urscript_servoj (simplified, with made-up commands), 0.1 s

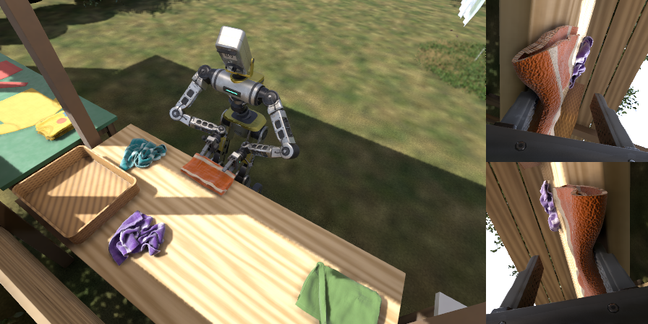R joints 50 18 -113 114 -36 -102 15, 386 -12 851, 97 9 -21, -21 0 -98, 60. L joints 50 49 -114 123 -46 -84 24, 405 158 842, 97 -9 -21, 21 1 98, 59. Torso joints 404. Base. Camera 1120 651 1936, -58 -31 -75, -53 85 6
right: servoj([0.8702, 0.3174, -1.9769, 1.9939, -0.6220, -1.7753, 0.2637])
right: rq_move(115)
left: servoj([0.8702, 0.8478, -1.9845, 2.1438, -0.8091, -1.4593, 0.4205])
left: rq_move(117)
set_torso([0.404])
set_base([0.000, 0.000, 0.0000])

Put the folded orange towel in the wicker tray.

right: servoj([0.8731, 0.3197, -1.9730, 1.9862, -0.6179, -1.7646, 0.2669])
left: servoj([0.8735, 0.8504, -1.9827, 2.1424, -0.8073, -1.4544, 0.4214])
set_base([0.000, 0.000, 0.0003])
